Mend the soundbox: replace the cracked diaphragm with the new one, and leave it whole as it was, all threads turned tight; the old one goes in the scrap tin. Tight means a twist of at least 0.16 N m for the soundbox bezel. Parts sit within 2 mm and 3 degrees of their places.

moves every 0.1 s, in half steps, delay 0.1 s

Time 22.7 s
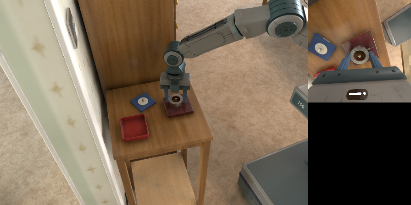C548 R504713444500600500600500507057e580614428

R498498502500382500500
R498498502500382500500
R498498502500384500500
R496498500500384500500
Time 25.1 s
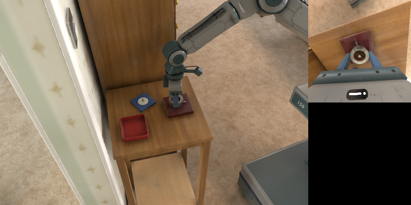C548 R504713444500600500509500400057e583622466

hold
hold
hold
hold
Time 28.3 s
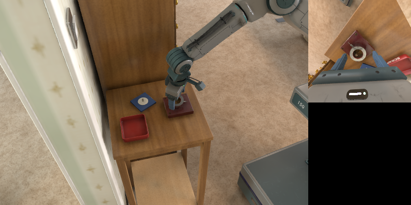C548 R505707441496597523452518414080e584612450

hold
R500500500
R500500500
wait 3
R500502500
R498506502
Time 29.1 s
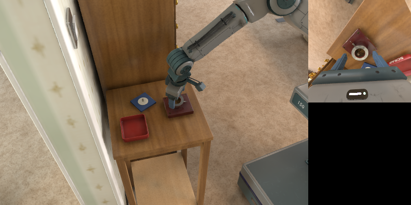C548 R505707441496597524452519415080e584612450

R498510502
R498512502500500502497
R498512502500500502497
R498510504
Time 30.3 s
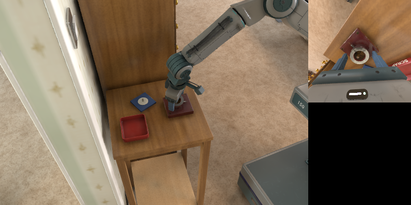C548 R504712443495597524451519415077e582614450

hold
hold
hold
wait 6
R500492498
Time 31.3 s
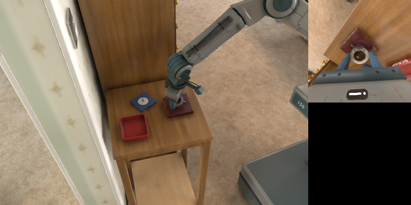C548 R504712443495597524451519415057e582614450

R500482496500502500500
R500470494498512502500
R501464490494524504500
R503468478492536506500
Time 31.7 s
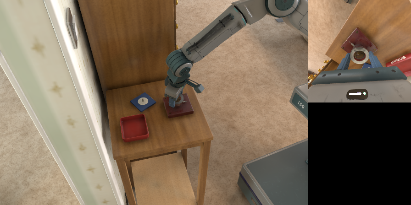C548 R504707442496597523445517418057e583612449

R502478460490546509500
R501488434487560511500
R502496416485570511500
R501504408484578509500
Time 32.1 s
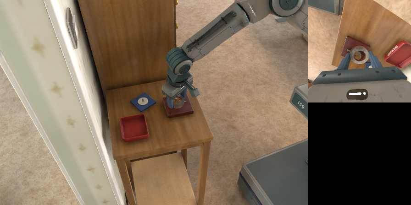C548 R504704430497599516417506445057e584611444

R501512410484580507500
R500532428482582507500
R501548450484582505500
R503562476486574503500
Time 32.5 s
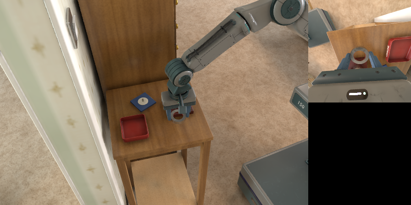C548 R505710415499600506400499498057e581613437

R499562488488560501500
R500552498492540500500
R500536500496522500500
R502522500498508500500
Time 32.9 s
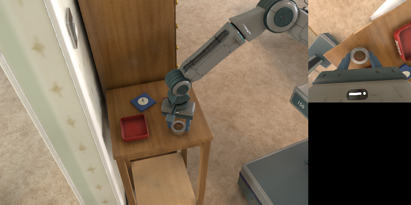C548 R505721414500600500404500529057e578618436

R500514500
hold
hold
hold
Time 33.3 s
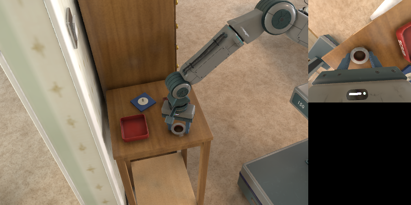C548 R505722414500600500405500530057e577618436

R502502500500500500515
hold
R500500500
hold
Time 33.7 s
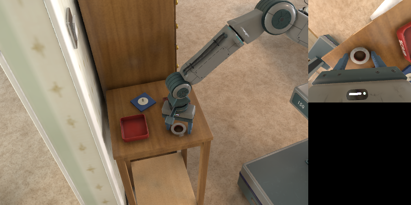C548 R505722414500600500405500530072e577618436

R500494500
R500484500
R498464502500512506493
R496444504501534516500
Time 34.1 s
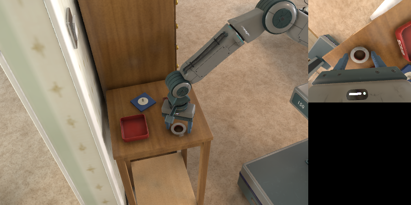C548 R505719414499600500405499532065e578616436

R495434514497558528488e552430493
R493436528494576538500
R493452548488582543489
R493470564480584543500
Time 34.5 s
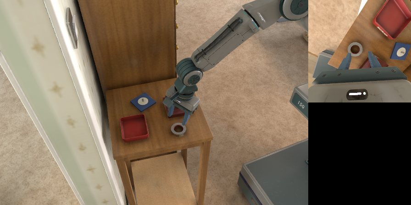C548 R503707419476597502433482572042e590602434

R496488580474582543489
R497498590470578544500
R498500584470568542494
R498500574470558536500
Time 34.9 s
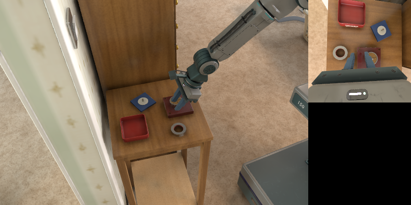C548 R502706435450586504485487598025e597596433

R497502556475542527497
R498502538483528517500
R499500518492514508500
R500498508496506504500
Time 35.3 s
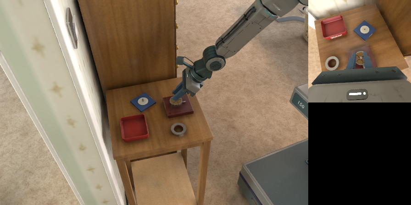C548 R502706444440580505508500600022e597595436

hold
R500500500
hold
hold
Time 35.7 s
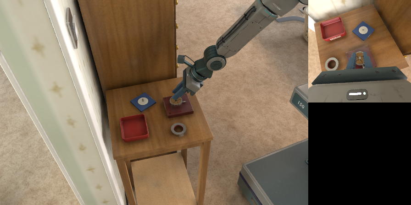C548 R502706444439579505509500600022e598595437

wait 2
R500504498
R500508498
R500512498
R500512500
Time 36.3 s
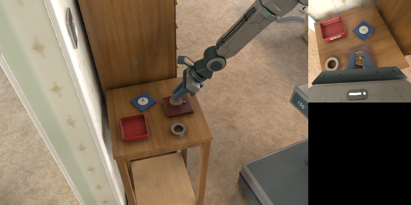C548 R502707444439579505509500600022e597596436

R500512500
R500512500
R500510498
R500508498
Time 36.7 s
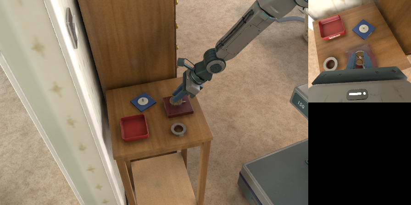C548 R502710444439579505509500600022e595597436

hold
R500502500
hold
R500500500500500500478
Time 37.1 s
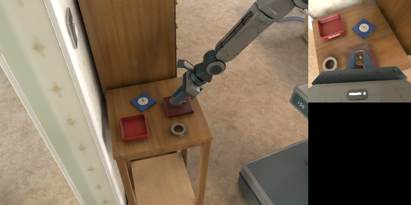C548 R502711444439579505509500600022e595597436

hold
hold
hold
hold
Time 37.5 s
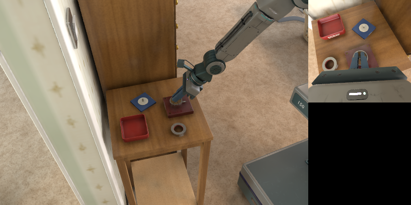C548 R502711444439579505509500600007e595597436

hold
R500490500
R500478498
R492464492500498500500
R481464487500496500500
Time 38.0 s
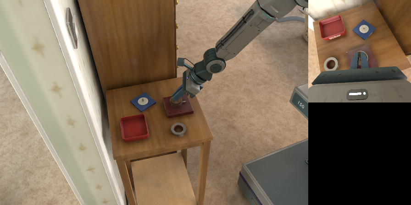C548 R502707443439579505508500600007e597596436

R457474474500494500500
R436490461500492500500
R415500444500490500500
R405502437500490500500
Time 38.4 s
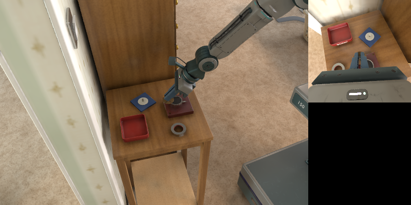C548 R490704436439579502503500600007e592600434

R400500433500490500500
R400498435500490500500
R409500441500490502500
R419500448500492502500
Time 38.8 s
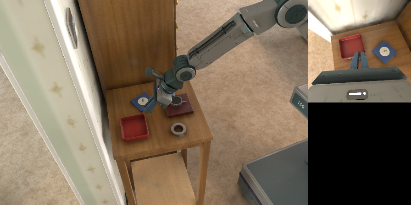C548 R471704423439580498496500600007e582612430

R438508459500494502500
R454516470500496502500
R475520485
R490518493500498500500
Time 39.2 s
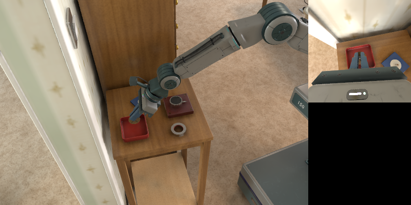C548 R461706416439579496493500600007e575621427

R498510498
hold
hold
hold
hold
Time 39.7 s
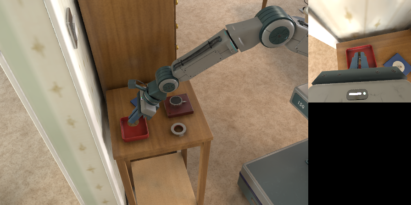C548 R460708416439579495492500600007e575622427

R498508500
R498520500
R498536500
R500546500
R500546500
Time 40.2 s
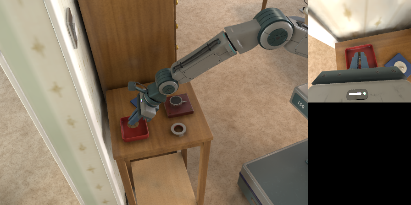C548 R460713416439579495492500600007e573626427

R500538500
R500526500
R500516500
hold
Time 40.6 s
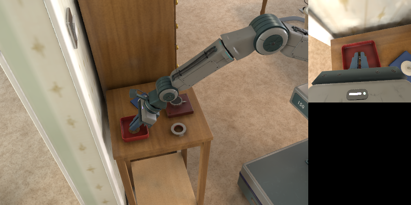C548 R460720416439579495492500600007e572629427

hold
hold
R500504500500500500515
hold
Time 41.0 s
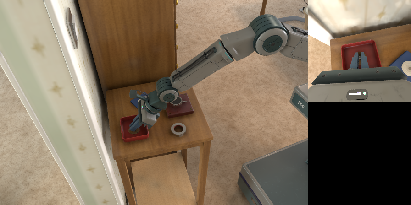C548 R460720416439579495492500600021e572629427

hold
hold
R502494500
R500484500
R500462502500502500500
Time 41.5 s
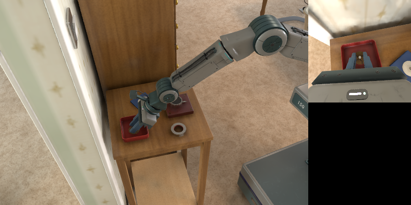C548 R460720416439579495492500600022e572629427

R500440506500504500500
R505430520500508500500
R510436544500512498500
R516454571500514498500
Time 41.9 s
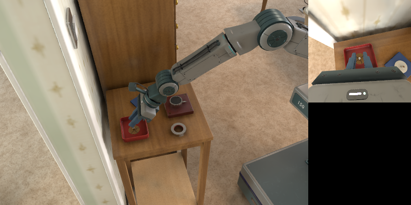C548 R461708419439579498496500600022e575621427

R519474597500514500500
R524492609500512500500
R524498611500512500500
R521506599500512500500
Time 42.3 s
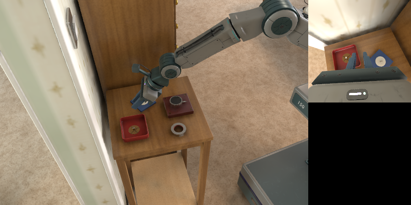C548 R464704438439579503505500600022e579616436

R518520579500510500500
R511536554
R508550530
R503548512500502500500
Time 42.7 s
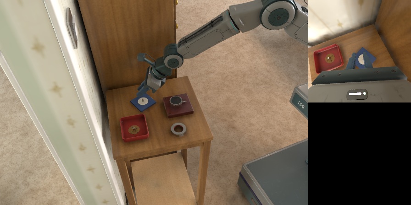C548 R467708452439579506511500599022e578618442

R500536502
R500518500
hold
hold
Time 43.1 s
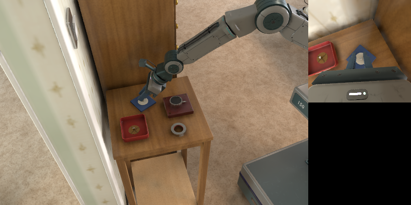C548 R468715453440579507511500599022e577620442

hold
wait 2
R500502500
R500504500
R502508500
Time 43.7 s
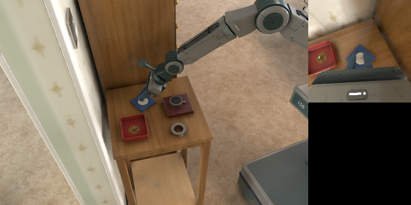C548 R468715453440579507512500599022e577620442

R502510502
R502510502
R500510502
R500510500
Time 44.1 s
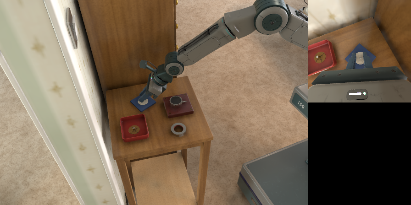C548 R468717453439579507512500599022e576621442

R500510500
R500508500
hold
hold
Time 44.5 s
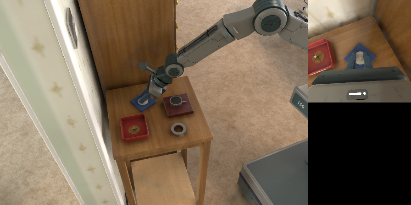C548 R468719453440579507512500599022e576622442

R502500500500500500478
hold
hold
hold
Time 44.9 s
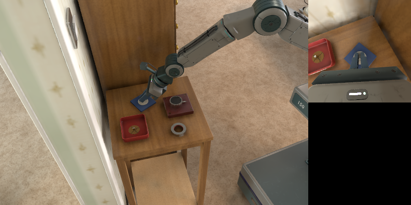C548 R468719453440579507512500599006e576622442

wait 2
R500488500
R500474498
R504450498
R514436495500498500500
R536436490
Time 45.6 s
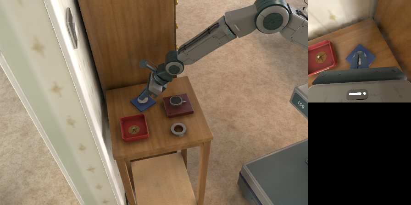C548 R468712453439579507511500599006e579617442

R559454483
R585476474500498498500
R603490471
R605498473500498500500
